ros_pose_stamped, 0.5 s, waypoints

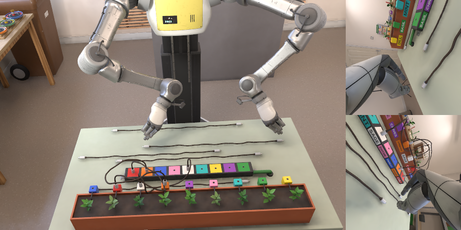R 543 -169 86, 0 -59 -81, 99 -11 8, 9, tips 16 33 134, 16 69 135, 7 47 80, -11 43 71. L 550 401 88, 2 66 -75, -100 3 0, 9, tips 16 -33 134, 16 -69 135, 7 -47 80, -11 -43 72. Base. Camera 1483 -13 995, -76 -3 -65, 1 100 -6
right_pose: {position: {x: 0.5434, y: -0.1688, z: 0.0858}, orientation: {x: 0.716, y: 0.626, z: -0.205, w: 0.233}}
right_gripper: {position: 0.0089}
right_thumb: {thumb_x: 0.0156, thumb_y: 0.0325, thumb_z: 0.1341}
right_index: {index_x: 0.0164, index_y: 0.0686, index_z: 0.1355}
right_middle: {middle_x: 0.0072, middle_y: 0.0466, middle_z: 0.0798}
right_ring: {ring_x: -0.0106, ring_y: 0.0434, ring_z: 0.0710}
left_pose: {position: {x: 0.5499, y: 0.4013, z: 0.0880}, orientation: {x: -0.651, y: 0.671, z: 0.245, w: 0.255}}
left_gripper: {position: 0.0088}
left_thumb: {thumb_x: 0.0156, thumb_y: -0.0328, thumb_z: 0.1344}
left_index: {index_x: 0.0164, index_y: -0.0687, index_z: 0.1351}
left_middle: {middle_x: 0.0067, middle_y: -0.0469, middle_z: 0.0802}
left_ring: {ring_x: -0.0111, ring_y: -0.0432, ring_z: 0.0718}
base: {forward: 0.0000, left: 0.0000, turn_left: 0.000}

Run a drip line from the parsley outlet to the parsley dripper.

right_pose: {position: {x: 0.5409, y: -0.1672, z: 0.0653}, orientation: {x: 0.648, y: 0.653, z: -0.277, w: 0.277}}
right_gripper: {position: 0.0090}
right_thumb: {thumb_x: 0.0154, thumb_y: 0.0327, thumb_z: 0.1341}
right_index: {index_x: 0.0160, index_y: 0.0691, index_z: 0.1353}
right_middle: {middle_x: 0.0071, middle_y: 0.0468, middle_z: 0.0793}
right_ring: {ring_x: -0.0106, ring_y: 0.0439, ring_z: 0.0705}
left_pose: {position: {x: 0.5444, y: 0.4117, z: 0.0659}, orientation: {x: -0.640, y: 0.661, z: 0.273, w: 0.282}}
left_gripper: {position: 0.0090}
left_thumb: {thumb_x: 0.0154, thumb_y: -0.0330, thumb_z: 0.1338}
left_index: {index_x: 0.0157, index_y: -0.0687, index_z: 0.1350}
left_middle: {middle_x: 0.0062, middle_y: -0.0468, middle_z: 0.0795}
left_ring: {ring_x: -0.0111, ring_y: -0.0432, ring_z: 0.0719}
base: {forward: 0.0001, left: 0.0002, turn_left: 0.000}
